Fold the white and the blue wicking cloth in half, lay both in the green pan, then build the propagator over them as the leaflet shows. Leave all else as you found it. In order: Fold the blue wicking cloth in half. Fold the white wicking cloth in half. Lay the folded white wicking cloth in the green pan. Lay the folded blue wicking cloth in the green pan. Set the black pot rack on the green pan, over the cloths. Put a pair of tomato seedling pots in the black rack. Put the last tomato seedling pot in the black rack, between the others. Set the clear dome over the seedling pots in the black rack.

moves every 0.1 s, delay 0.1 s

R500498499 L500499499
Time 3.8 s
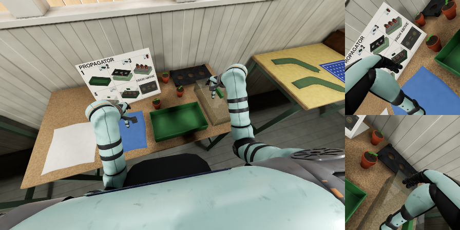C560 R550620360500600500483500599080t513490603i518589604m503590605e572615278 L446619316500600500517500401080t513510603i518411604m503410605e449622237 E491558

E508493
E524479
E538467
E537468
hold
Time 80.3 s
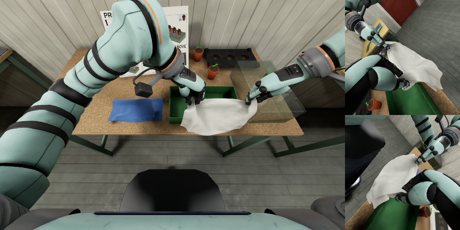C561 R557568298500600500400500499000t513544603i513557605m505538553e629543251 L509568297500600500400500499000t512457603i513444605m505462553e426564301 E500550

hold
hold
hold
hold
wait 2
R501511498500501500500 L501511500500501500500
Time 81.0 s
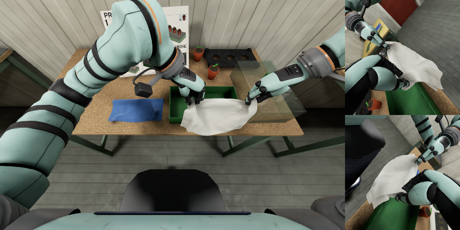C561 R557568298500600500400500499000t513544603i513557605m505538553e630543251 L510568297500600500400500499000t512457603i513444605m505462553e426564301 E500550

R502525498 L502525500
R501535499 L502536500
R500541501 L500541501e499540483
R500541509 L499541509e500540481
R499535519500500500500 L499536519
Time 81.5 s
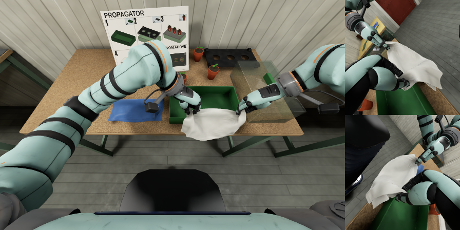C561 R558590301500600500400500500000t513544603i513557605m505538553e630555250 L510590301500600499400500500000t512457603i513444605m505462553e426581294 E500550

R499525530 L499526530
R500516539 L499516539
R500512542 L500512542e511504499
R499510541 L500511542
R499512540 L499513539
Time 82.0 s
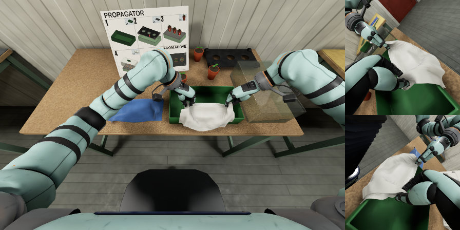C561 R558600322500600499400500499000t513544603i513557605m505538553e621566264 L510600322499600499400499500000t512457603i513444605m505462553e430586291 E500550

R499515537 L499515537
R499517534 L500517534501500499500
R500519531 L500519531
R500521525 L499521524
R500522517 L499522517
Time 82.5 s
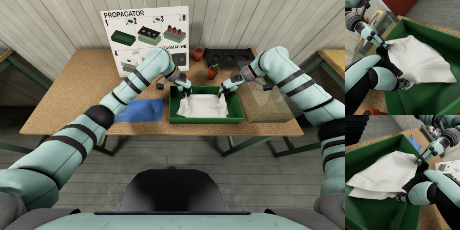C561 R558611338500600499400500499000t513544603i513557605m505538553e610573275 L510611338500600499400500500000t512457603i513444605m505462553e437586292 E500550

R499521509 L499521509
R499518503 L500518502
R499509500 L500510500
R499501499 L499502499501500500500
hold
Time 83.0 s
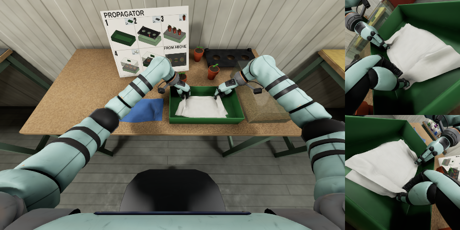C561 R558619341500600500400500500000t513544603i513557605m505538553e607578276 L510619341500600500400500500000t512457603i513444605m505462553e439588291 E500550

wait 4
R500498500
hold
hold
hold
Rt500506497i501490497m500499500 Lt501493497i501510497
Rt500492501i501497499m500500502 Lt500507501i500503499m500502503
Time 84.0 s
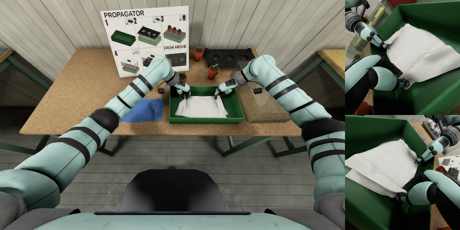C561 R558619341500600500400500500000t513543603i513557605m505538553e607577276 L510619341500600500400500500000t512458604i513444605m505462553e439588291 E500550

Rt500480502i500505500m500499505 Lt501520501i500494500m500503505
Rt500473501i500508500m500500506 Lt501523501i500491500m500501505
Rt499475500i499509501m500500505 L498498499t500524500i500490501
Rt499485500m500500505 Lm500499505
Rm500499503 Lt500508500
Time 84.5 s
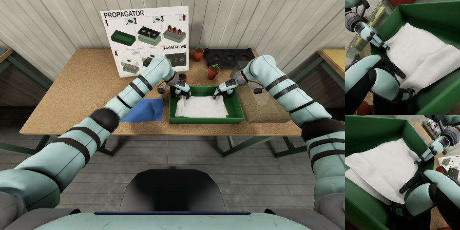C561 R558619341500600500400500500022t513516604i513565605m505537560e607577276 L510619341500600500400500500021t513483605i513436605m506464559e439588291 E500550

Rt500498500m500499502 Lt500503500
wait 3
R500499499
hold
R500498499 L498499499
Ri500499500
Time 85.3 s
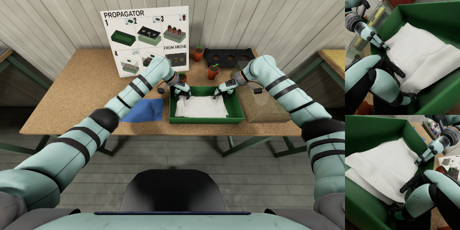C561 R559619341500600500400500500024t512514604i513565605m505536562e607577276 L510619341500600500400500500024t513487605i513435605m506464562e439588291 E500550

R500498499 L498498499
Li500501500
R500498499
L498499499
R500498499
L498498499
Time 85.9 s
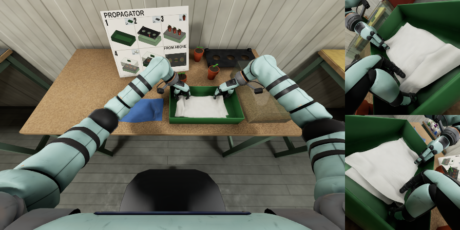C561 R559619341500600500400500500023t512514604i513564606m505536562e607577276 L510619341500600500400500500024t513487605i513435605m506464562e438588290 E500550

R500498499
R500493499 L498493499
R500482499 L498482498
R499474498 L499474498e501492506
R499470498 L500470499
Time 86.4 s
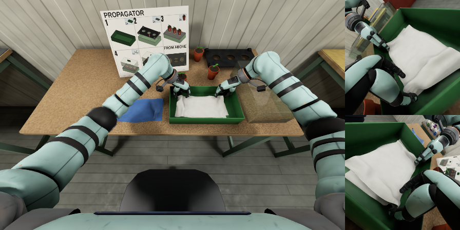C561 R560612341500600500400500500023t512514604i513564606m505536562e609574276 L509613341500600500400500500024t513487605i513436605m506464562e437586292 E500550

R499471499 L500471499
R499473499 L499473499
R499481499 L498481499
R499490499 L499491499
hold
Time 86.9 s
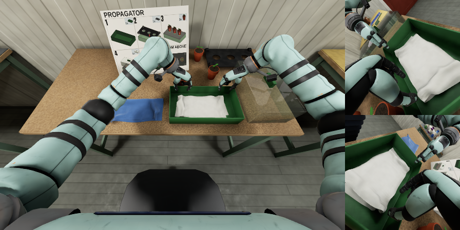C561 R560601341500600500400500500023t512514604i513564606m505536562e610568278 L509602341500600500400500500024t513487605i513436605m506464562e437581295 E500550

hold
L499498498
hold
hold
R485497499t500498500i500502500 L484498498t500501500i500498500
R470496498 L469496497
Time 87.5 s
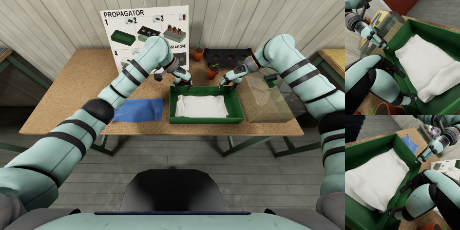C561 R557601341500600500400500500024t512514604i513565606m505536562e609568279 L507601340500600500400500500024t513487605i513435605m506464562e434581295 E500550

R457494498 L455495497500499500500
R449494497 L447495496t500501500
R446494497 L444495495e462503488
R446494497501499501500e470507519 L445494495500499500500e464501487
R447494497 L445494495e464498486
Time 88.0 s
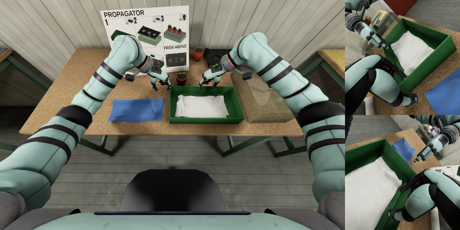C561 R528599340500600500400500499026t512513604i513566605m505536562e598571287 L477599338500600501400500498026t513488605i513434605m506464562e414583288 E500550

R448494497500499500500 L444494495e465496486
R448494497 L445495496e467494485
R447494497 L445495496499499501500e469493484
R447494497501499501500 L445494495e471492483
R448495497 L445494495
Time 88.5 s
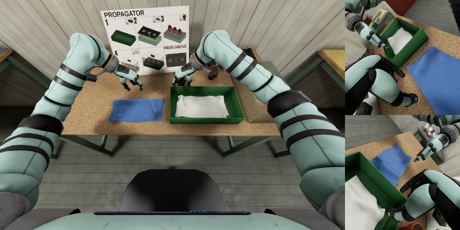C561 R498597339500600500400500497026t512513604i513566605m505536562e579570297 L446597336500600500400500497026t513488605i513434605m506464562e395580278 E500550

R449496497 L446497495500499500500
R452501497 L450502495
R466519497 L465519497
R484537498500499501500 L483536499499499501500e505520490
R496541499 L495540499e511525493
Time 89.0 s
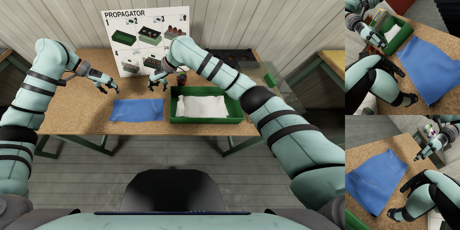C561 R480605338500600500400500496026t512513604i513566605m505536562e562573300 L427606335501600500400501496026t513488605i513434605m506464562e388582269 E500550

R501535500 L501535499
R502529499501500500500 L502528499
R501523498 L501522498
R501512498 L500512498
L501502499
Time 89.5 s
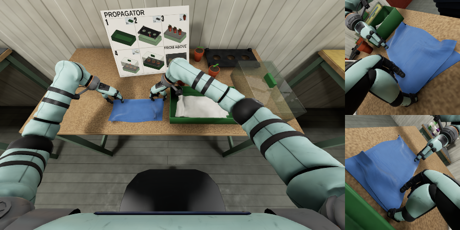C561 R480620338500600500400500496026t512512604i513566605m505536562e560581296 L427620334500600500400500496026t513488605i513434605m506464562e391590266 E500550

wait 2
Li500499500
hold
R500500499 L502500500
R499500500t500503500i500497500 Lt500497500i500502500
Rt500505500i500495500 L502500499t500495500i500505500
R500500499i500495500
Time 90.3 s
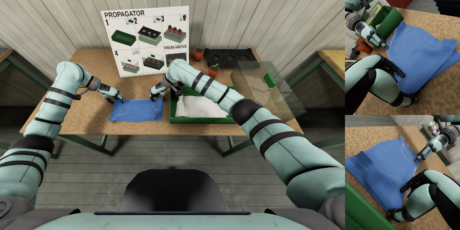C561 R479620338500600500400500496024t512514604i513564605m505536562e559581296 L427620335501600500400501496023t513486605i513436605m506464562e391590267 E500550

Rt500505500i500495500 Lt500495500i500504500
Rt500504500i500494500 L500500500t500496500i500505500
Rt500504500 Lt500496500
Rt500504500i500493500 Lt500496500
Rt501504500i501493500 Lt500496500i500501500
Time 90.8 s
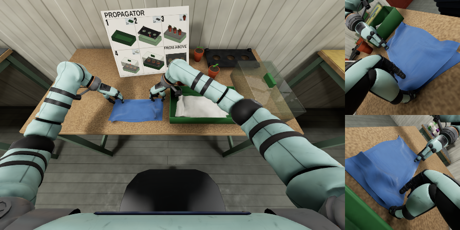C561 R479620338499600500400499496018t512519605i512562606m505536562e559581296 L427620335501600500400501496017t513481605i513437605m506464562e391590267 E500550

Rt501504500i501497500 Lt500495500
Rt500505500i501497499 Lt500495500
Lt500495500i500501500
Rt500504500 Lt500495500
Rt500505500i500498500 Lt500495500i500501500
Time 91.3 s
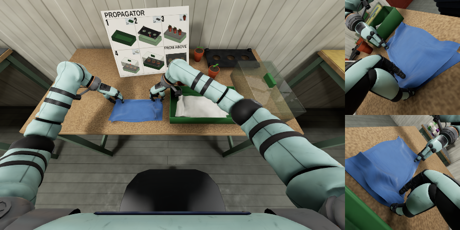C561 R479620338499600500400499496012t513524605i512561605m505536562e559581296 L427620335501600500400501496012t513475605i513437605m506464562e391590267 E500550

Ri500499500 Lt500494500
Rt500506500 Lt500493499
Rt500507499 Lt500492499
Rt500505498i500496499 Lt500491499
Rt500510497i501490498m500500499 Li500501500
Rt501514495i502485497m500500497 Lt500496499i500502500
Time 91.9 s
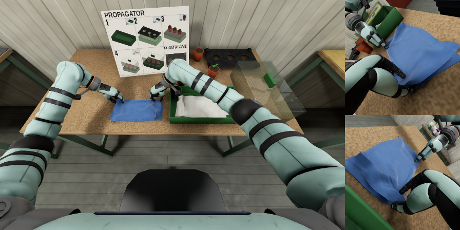C561 R479620338500600500400500496003t513532604i512559605m506536562e559581296 L427620335500600500400500496008t513470606i513436606m506464562e391590267 E500550

Rt501513496i502485497 Lt501491497i501508499m500500499
Rt501508497m500500497 Lt501486495i501514498m500500497
R503500500t501505498m500500497 Lt501484494i502517497
Ri502491497 Lm500500497
Rm500500497 Lm500500497
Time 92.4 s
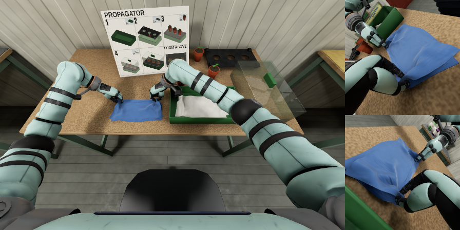C561 R479620338499600500400499496000t513539601i513554604m506536557e559581296 L427620335501600500400501496000t514457601i513444605m506464559e391590267 E500550

Li501510497
Rm500500497 Lm500500497
Lt500496499
Rm500501498 Lm500500497
hold
Rm500501499 Lm500500498
Lt500496498i501511497m500499498
R502499499 L500499499
R502490494 L500491494
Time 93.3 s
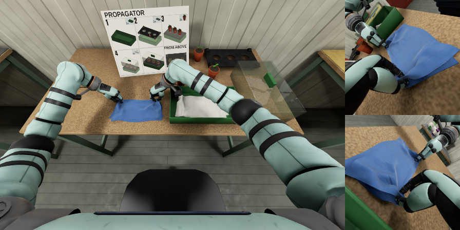C561 R479620338500600500400500496000t514539601i514553604m506538553e559581296 L427620335501600500400501496000t513456601i513444605m506463553e391590267 E500550

R502479488 L501479488
R502468482 L503467483t501495498
R502462478500501500500 L503461479500501500500
R502459477 L503458477500501500500e484482495
R502457477 L503457478
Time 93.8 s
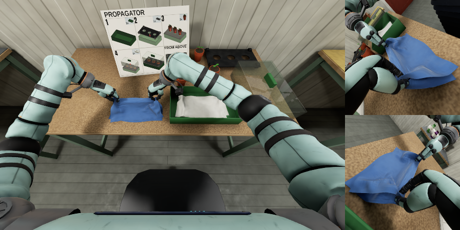C561 R479603329500600501400500497000t514539601i514553604m506538553e566575298 L428604326500600500400500496000t513457602i513445604m506462553e383582263 E500550

R502456477 L503455478
R501454477 L502453477
R501452477 L502451477
R502452478i500492498 L502451477e488469497
R502459481 L502458480e491474498
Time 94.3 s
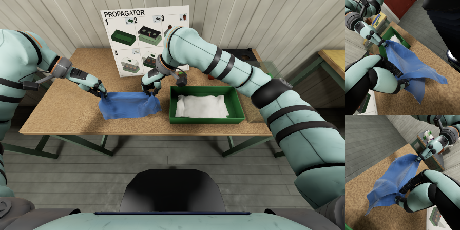C561 R480581318500600501400500497000t514539601i514552604m506538553e569559303 L429581315500600501400500496000t513457602i513445604m506462553e374566259 E500550

R502468485 L501467484e494478499
R501482492t500505498i501492497 L501480491
R501493497i501491497
R501498499
hold
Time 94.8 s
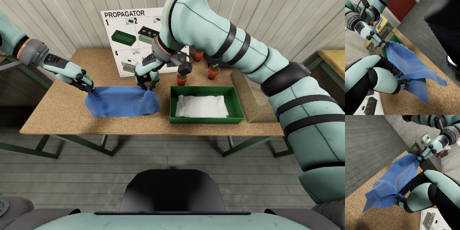C561 R480570313500600500400500497000t513538601i513552604m506538553e570553304 L429570310500600500400500496000t513457602i513445604m506462553e372560258 E500550

L501498498
hold
R502499498
R503499499 L502498499
hold
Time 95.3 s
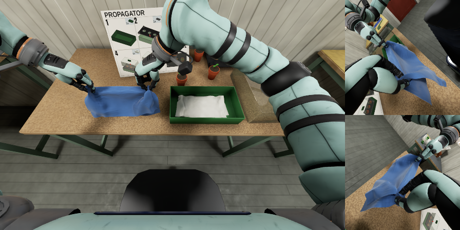C561 R480570313500600500400500497000t513538601i513552604m506538553e570553304 L430570310500600500400500496000t513457602i513445604m506462553e372560259 E500550

hold
L501498498
hold
R501499498
hold
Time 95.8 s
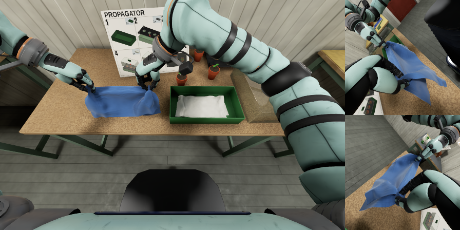C561 R480570313500600500400500497000t513538601i513552604m506538553e570553304 L430570310500600500400500496000t513457602i513445604m506462553e372560258 E500550

hold
hold
R502485499 L502485499
R506472498500501500500 L506472499500501500500
R521471494e514485498 L521471496
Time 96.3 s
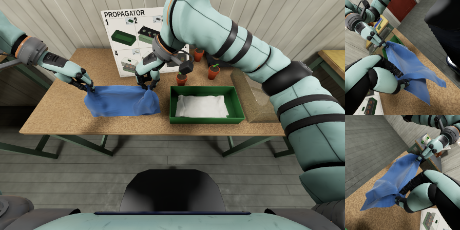C561 R481566313500600500400500497000t513538601i513552604m506538553e571549304 L430566310500600500400500497000t513457602i513445604m506462553e372556260 E500550

R537476491 L536477493
R547489490 L547489491
R551502490 L552501491500501500500e520509530
R552508490499501500500 L553507491e525514532
R552508489 L553508490e527512531
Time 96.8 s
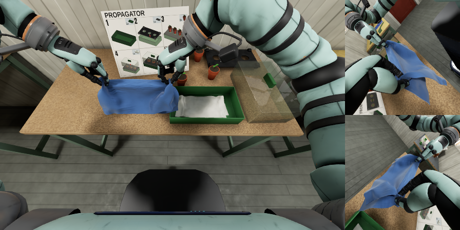C561 R505561308499600500400499499000t513538601i513552604m506538553e592549296 L455561306499600499400499498000t513457602i513445604m506462553e381555275 E500550

R552508488 L552507489501501499500e530510530
R552508488 L552508489e533509530
R552508489 L553508490e537508529
R552509489 L553508490e540508527
R552508489500501499500 L553508490e543507524
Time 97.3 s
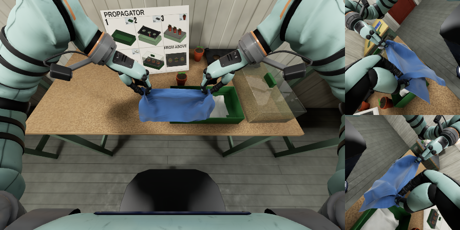C561 R531565303499600501400499499000t513538601i513552604m506538553e616552276 L481565302499600500400499499000t513457602i513445604m506462553e399558291 E500550

R552508489 L552508490500501499500e545508522
R551510489 L551510490
R546515490e520501454 L547514490
R533527493499500499500 L533526493
R518538497 L517538497
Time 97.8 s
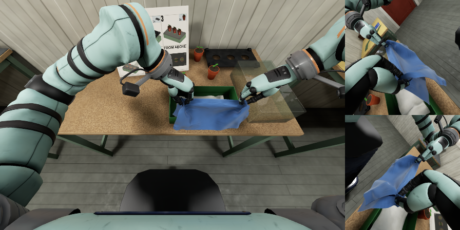C561 R558575298499600500400499500000t513538601i513552604m506538553e629553251 L508575298499600500400499500000t513457602i513445604m506462553e420563300 E500550

R506542505 L506543505e505541488
R500540514 L501541514e502539486
R499531527 L499532526e502526489
R500520537 L499521537e505514495
R500513542 L500514542e509507499
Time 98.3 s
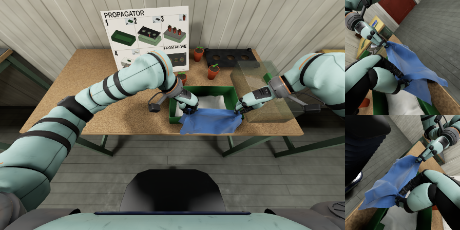C561 R560593307499600499400499500000t513538601i513552604m506538553e625567255 L510593307500600499400500500000t513457602i513445604m506462553e423579294 E500550

R500511544 L500512543e511503501
R499512541 L499512541e513502501
R499515538 L499515539
R499518536 L499518536
R500520533 L499519532
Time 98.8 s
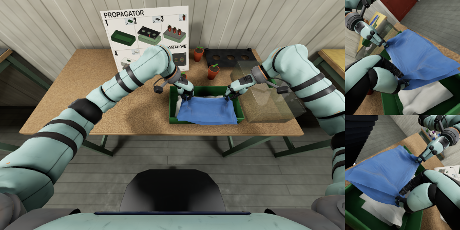C561 R560602330500600499400500500000t513538601i513552604m506538553e614574271 L510602330500600499400500500000t513457602i513445604m506462553e430580295 E500550

R500522526 L500522526
R499523518 L500524519
R499522510 L499522510
R499519503 L499519503
R499510500 L499510499501500500500
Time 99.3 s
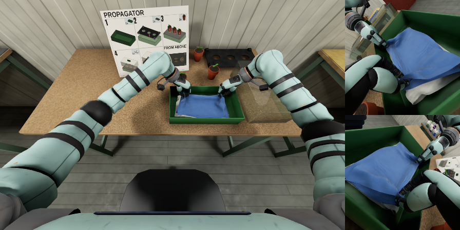C561 R560617341500600499400500500000t513538601i513552604m506538553e606580275 L510617341500600499400500500000t513457602i513445604m506462553e435583293 E500550

R500502499 L499502499
hold
hold
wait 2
R498498499 L498498499
R498497500 L497498500
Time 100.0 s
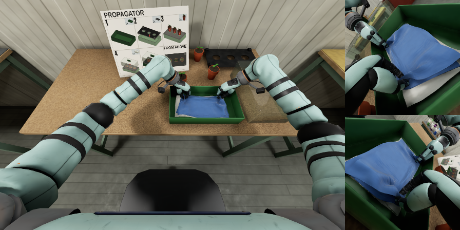C561 R560618341500600500400500500000t513538601i513552604m506538553e606581275 L510618341500600500400500500000t513457602i513445604m506462553e435584293 E500550

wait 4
Rt501504499i502493498 Lt501496499i502508498
Rt500493502i501500500m500500503 Lt500508502i501502500m500501504
Rt500481503i500509501m500499507 Lt499523503i500494501m500500505
Rt499476502i499513501m500498507 Lt499527503i499490501m500502507
Rm500499507 Lt499523501m500501506
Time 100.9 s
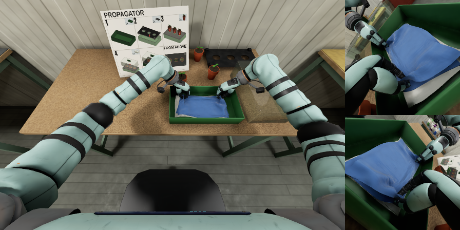C561 R560618341500600500400500500005t513529604i514556605m506537557e606580275 L510618341500600500400500500002t513469604i513444605m506463556e435584293 E500550

Lm500500505
Rt500496500
Lt500502500
hold
hold
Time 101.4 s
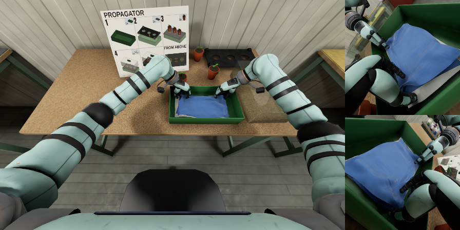C561 R560618341500600500400500500024t512514604i513565605m506536562e606580275 L510618341500600500400500500024t512486605i512436606m506463562e435584293 E500550

hold
hold
hold
L498499499
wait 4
L498498499
hold
hold
hold
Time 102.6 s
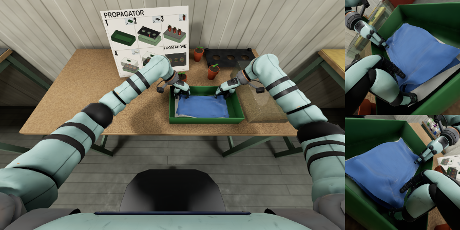C561 R560618341500600500400500500024t512514604i513565605m506536562e606580275 L509618341500600500400500500024t512486605i512436606m506463562e435584293 E500550

R499494499 L499493499
R499484498 L499484499
R499476498 L499476498
R499472499 L499472498
R499472499 L499472499
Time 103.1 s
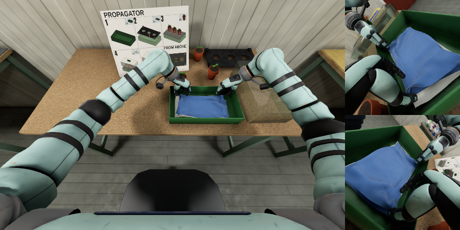C561 R560609341500600500400500500024t512514604i513565605m506536562e607576276 L509609341500600500400500500024t512486605i512436606m506463562e434580295 E500550

R499474499 L499475499
R499481499 L499481499
R499490499 L499490499
hold
hold
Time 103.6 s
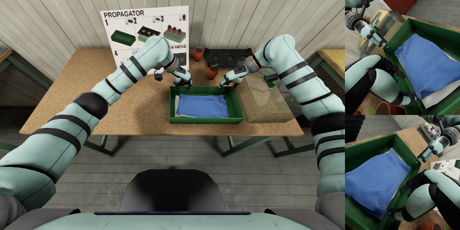C561 R560601341500600500400500500024t512514604i513565605m506536562e609572278 L509602341500600500400500500024t512486605i512436606m506463562e433575297 E500550

hold
Lt500502500i501497500m499500502
Lt500509501i502489501m499497517
Lt500518500i503482500m498479536
Lt500521498i504482499m498459539
Lt500517498i504485498m499451526
Lm500468509
